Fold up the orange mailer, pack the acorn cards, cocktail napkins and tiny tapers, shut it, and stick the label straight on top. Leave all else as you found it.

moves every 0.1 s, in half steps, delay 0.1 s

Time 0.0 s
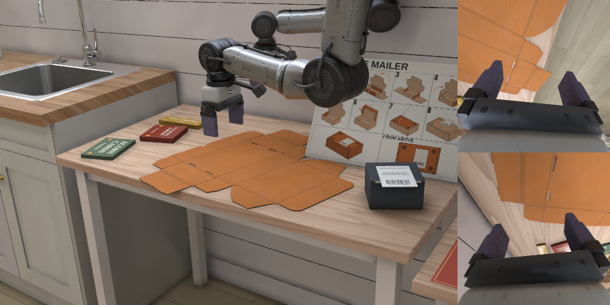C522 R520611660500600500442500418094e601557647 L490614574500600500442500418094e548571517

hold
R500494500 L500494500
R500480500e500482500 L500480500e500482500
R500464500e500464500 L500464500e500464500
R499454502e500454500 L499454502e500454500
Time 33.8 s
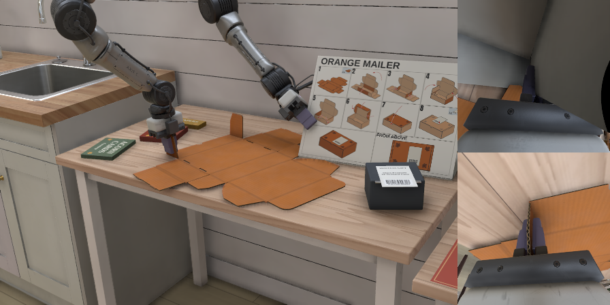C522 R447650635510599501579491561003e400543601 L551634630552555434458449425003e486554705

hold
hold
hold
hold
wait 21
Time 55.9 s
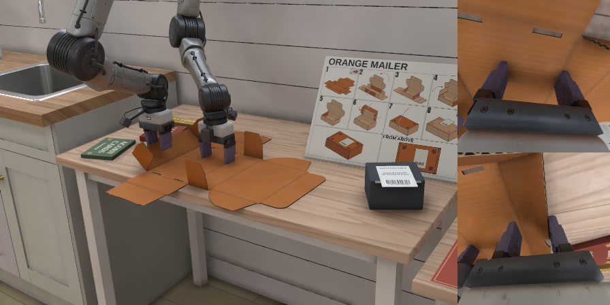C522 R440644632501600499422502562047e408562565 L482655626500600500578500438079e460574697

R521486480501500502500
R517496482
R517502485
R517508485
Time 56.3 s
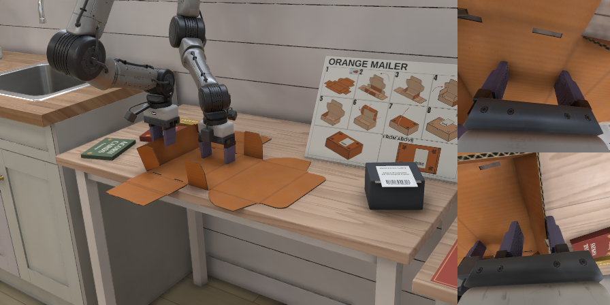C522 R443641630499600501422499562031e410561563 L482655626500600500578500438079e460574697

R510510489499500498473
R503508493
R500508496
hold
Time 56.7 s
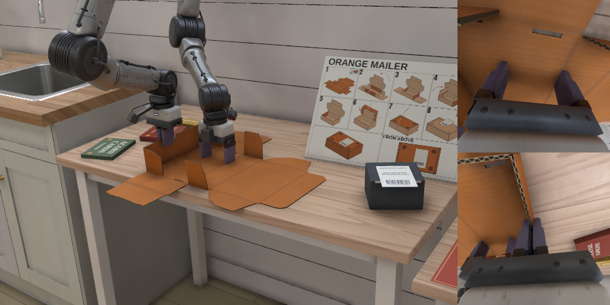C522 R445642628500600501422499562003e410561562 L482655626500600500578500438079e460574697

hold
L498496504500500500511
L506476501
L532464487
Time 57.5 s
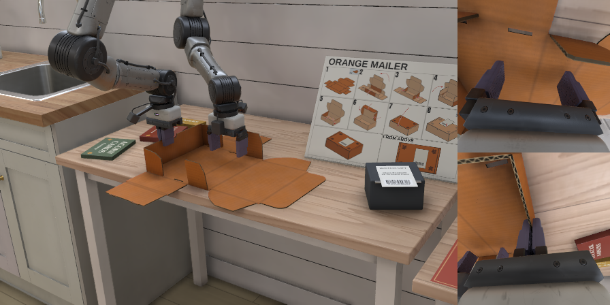C522 R445642628501600500422500562003e410561562 L494647622500600500578500438090e467574694

L560490517
L547496539
L533498546
L511500540
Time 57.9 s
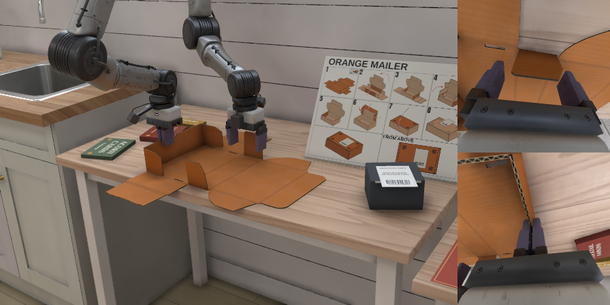C522 R445642628500600500422500562003e410561562 L504645625500600500578500437090e472575696

L492502529e483502522
L483498518
L483492510
L484488512
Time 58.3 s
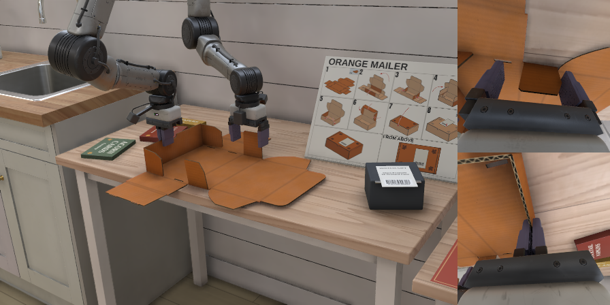C522 R445642628500600500421500561003e410561562 L505645631500600499578499438091e470575702

L479484515500498500500
L473480521
L468480524502500499497
L465484526
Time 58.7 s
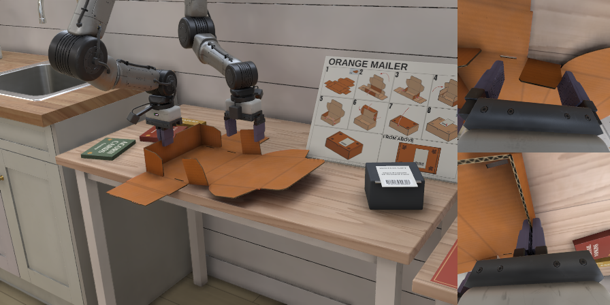C522 R445642628500600501420499560003e411561562 L502640634501600498579498438091e466575706

L461488531500500500500
L455496534
L454504535502500503500
L455514534505500504491
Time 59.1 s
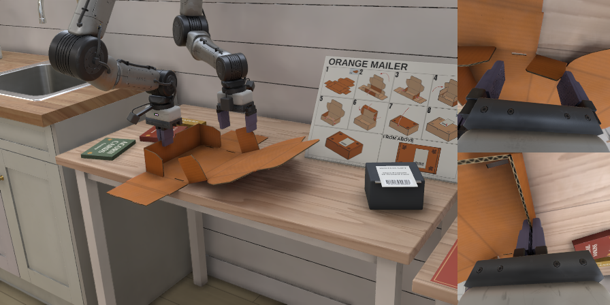C522 R445642628499600501420499560003e411561562 L497636638505600496578494438089e461574713

L455522534
L455530534507502507500
L460534534
L467536527510500513500
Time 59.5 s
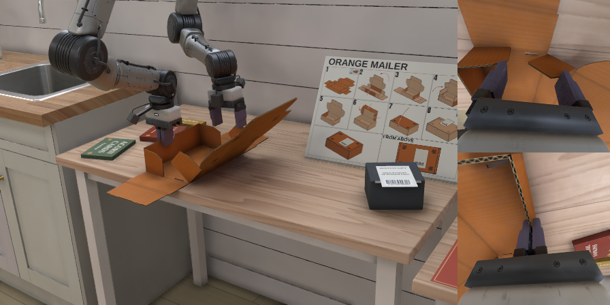C522 R445642628500600501420499560003e411561562 L489635643508600494578490438081e455573721

L475534520513500518488
L483534510
L489532502
L492530495
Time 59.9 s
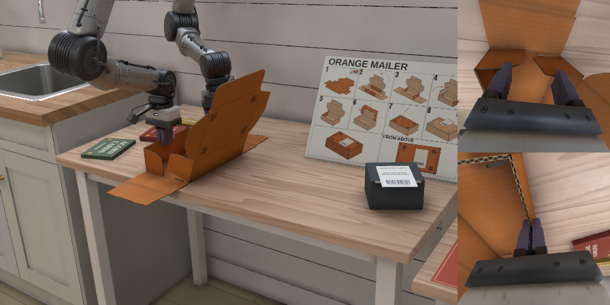C522 R445642628500600500420500560003e411561562 L485636646504600497579495438067e453572721

L495528491
hold
hold
hold
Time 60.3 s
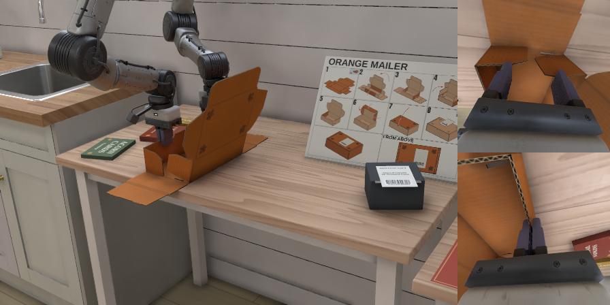C522 R445642628500600500420500560003e411561562 L484636645504600497579495439067e453572720

L499528503507502507479
L494528506
L492528510
L494524509505502509500
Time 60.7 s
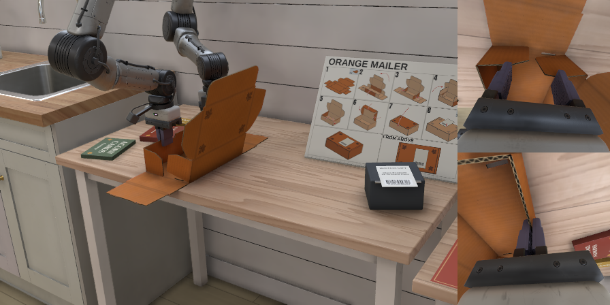C522 R445642628500600500420500560003e411561562 L483636645504600498579496439067e452572721

hold
L501514502
hold
hold
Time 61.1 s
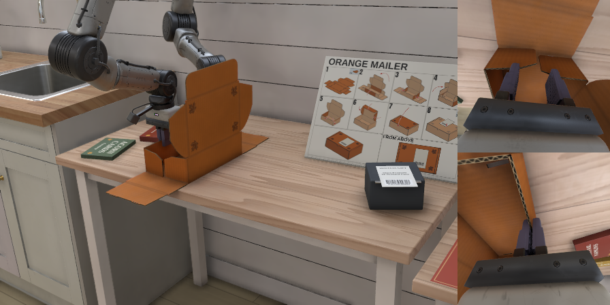C522 R445642628499600501420499561003e411561562 L481638647500600500579500438046e452572721

hold
hold
R500500500500500500500
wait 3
R500500500500500500513 L503512498
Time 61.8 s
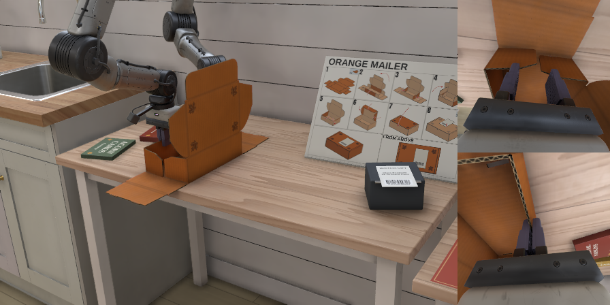C522 R445642628499600501420499560003e411561562 L481638647500600500579500438046e452572720

R500496500500502500500 L502514499
R502476499497504499500
R500454496498506497540 L502514499
R493446481501514494540
R485462460501524497540
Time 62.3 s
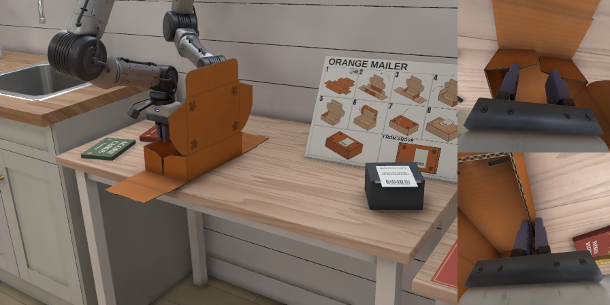C522 R445637628499600500421500562013e410560561 L482638646500600500579500438046e453572720

R481482446499532498540
R479494443497536499540
R477500439498538501534
R478500441500538500500
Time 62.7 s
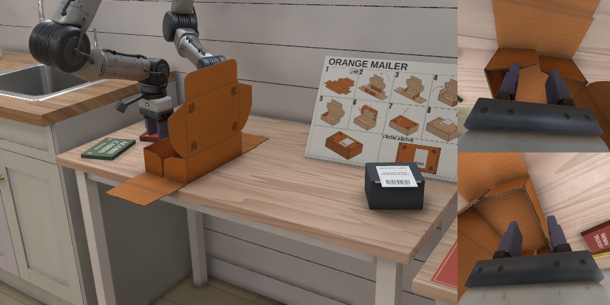C522 R441632617500600499438501579054e401551552 L481638646500600500579500438046e453572720

R477502439499536498500
R477502439497536499500
R477500439497536499500
R478500441498538501500
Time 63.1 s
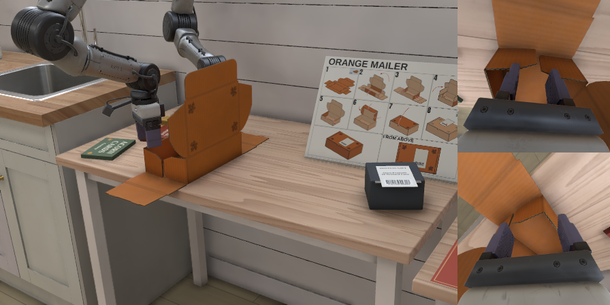C522 R436632605500600498459502591074e397545547 L481638646500600500579500438046e453572720

R478500441500538500500e487460468
R478500438499536498500e489460467
R478500438497536499500
R475504440498538501500
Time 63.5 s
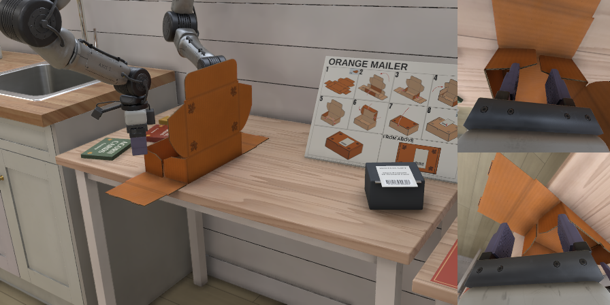C522 R431632591499600497488503599074e393534539 L481638646500600500579500438046e453573720

R475510440498538501500
R474518439497536499500
R475526440499536498500
R472530440499536498500
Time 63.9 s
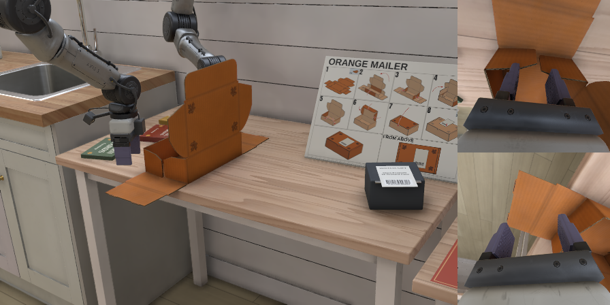C522 R426634580498600497512504599074e391529537 L481638646500600500579500438046e452573720

R471532438497536499500
R471532438498536501500
R474534439498538501500
R476534442498536501500
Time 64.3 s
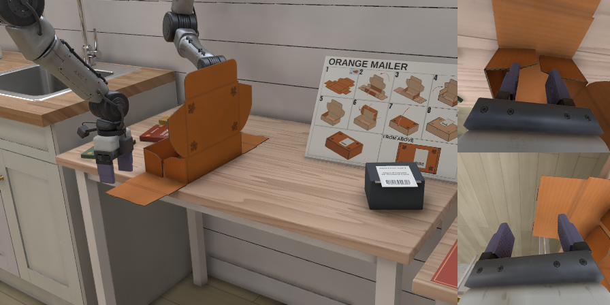C522 R420640567498600496538504593074e389526537 L481638646500600500579500438046e453573720

R481536458499526498500
R489538474499518498500
R493538485500512500500e509524511
R494536487498510501500e512524509
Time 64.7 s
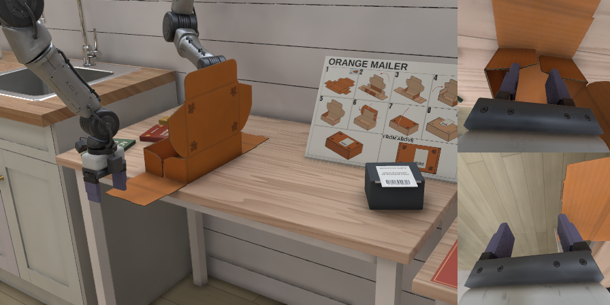C522 R416648558497600496556505583074e389528539 L481638646500600500579500438046e453573720

R500532493e510524513
R502530503500502500500
R507522507
R509512511
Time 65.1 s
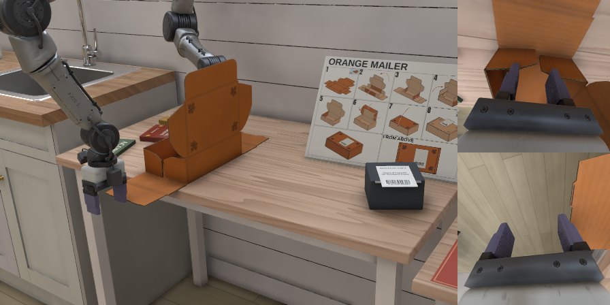C522 R416656557497600496560505580074e391535542 L481638646500600500579500438046e453572720

R510502513
R509494511
R509482511
R510472513
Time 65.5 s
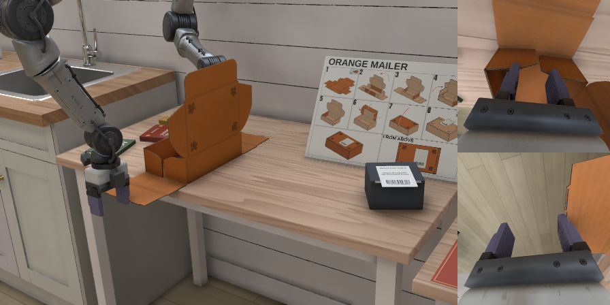C522 R417656558496600495560506580073e391534542 L481638646500600500579500438046e453572720

R511462514
R512456516
R516444518
R520432525
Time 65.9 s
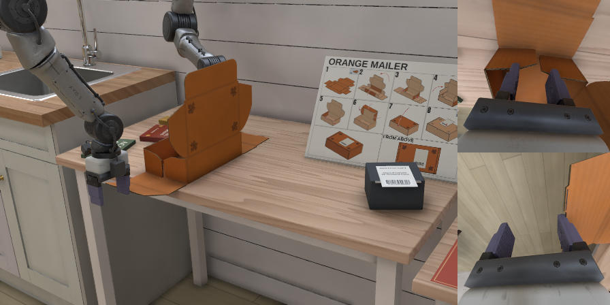C522 R418647560496600495560506580073e388528539 L481638646500600500579500438046e453572720

R528426534
R533424543
R541428555e495480489
R548434562503498498500
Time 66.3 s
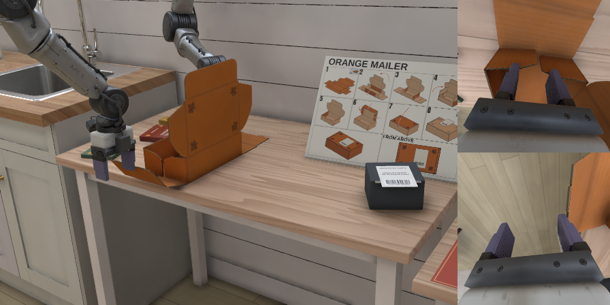C522 R424632567497600496560506580074e386522536 L481638647499600501579501438047e453572720

R552446569505500497500
R554462573505500497500
R552490569505500497500
R547516565505498497500
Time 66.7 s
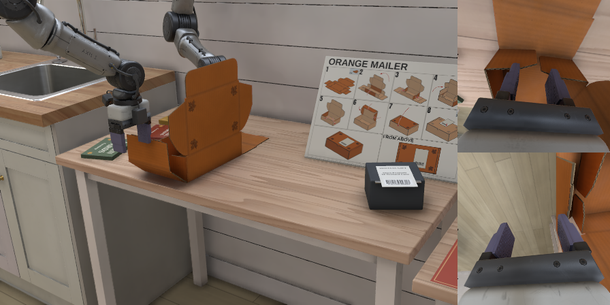C522 R434622581498600498560502580074e386528541 L481638646500600500578501438046e453572720

R546534563
R545540562
R543542558
R536546551500500500500
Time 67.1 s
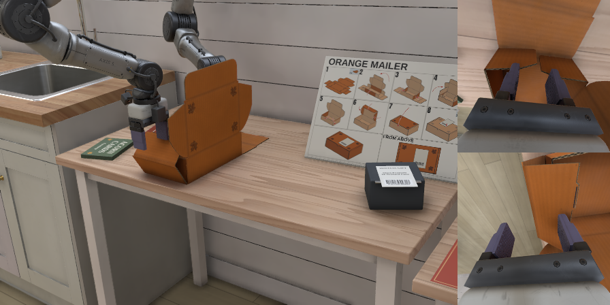C522 R443628592500600500559500580074e388538550 L481638646500600500579500438046e453572720

R524556535e524548539
R513560518
R502558499
R496554493500500500481
